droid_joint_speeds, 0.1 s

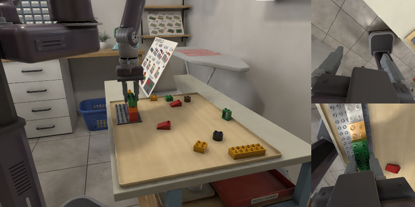R joints 4 45 35 126 -1 -25 -48, 250 -201 89, 0 0 -100, 70 -71 -1, 31. L joints 12 11 29 101 0 40 -28, 410 263 312, -1 0 -100, -27 -96 0, 94. Torso joints 821. Base. Camera -341 -677 362, 79 49 -37, 52 -85 -2

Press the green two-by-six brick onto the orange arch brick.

[0.02, -0.04, -0.01, 0.03, -0.04, 0.01, 0.01, 0.52, 0.00, 0.01, 0.00, -0.01, 0.00, 0.00, 0.00, 0.00, 0.000, 0.000, 0.000, 0.00]
